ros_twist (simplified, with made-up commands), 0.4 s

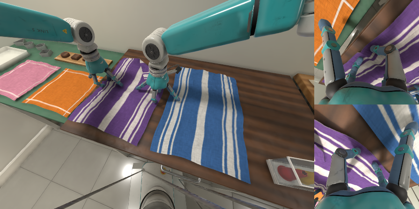R 441 -6 853, 0 0 -100, -94 33 0, 41, tips 0 -27 123, 92 0 112, 0 28 123, -95 0 109. L 532 246 851, 0 -1 -100, 94 -33 0, 29, tips 0 21 121, 89 0 115, 0 -21 121, -89 0 115. Base. Head -1 56. Camera 146 -1 1214, 56 -1 -83, -1 -100 0

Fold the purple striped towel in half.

right_twist: {linear: {x: 0.000, y: 0.000, z: 0.000}, angular: {x: 0.00, y: 0.00, z: 0.00}}
right_gripper: {position: 0.031}
right_thumb: {thumb_x: 0.000, thumb_y: 0.016, thumb_z: -0.001}
right_index: {index_x: 0.000, index_y: 0.000, index_z: 0.000}
right_middle: {middle_x: 0.000, middle_y: -0.014, middle_z: -0.002}
right_ring: {ring_x: 0.000, ring_y: 0.000, ring_z: 0.000}
left_twist: {linear: {x: 0.000, y: 0.000, z: 0.000}, angular: {x: 0.00, y: 0.00, z: 0.00}}
left_gripper: {position: 0.000}
left_thumb: {thumb_x: 0.000, thumb_y: -0.054, thumb_z: -0.027}
left_index: {index_x: -0.003, index_y: 0.000, index_z: 0.003}
left_middle: {middle_x: 0.000, middle_y: 0.072, middle_z: -0.042}
left_ring: {ring_x: 0.000, ring_y: 0.000, ring_z: 0.003}
cmd_vel: {linear: {x: 0.000, y: 0.000}, angular: {z: 0.000}}
head: {pan: 0.00, tilt: 0.00}
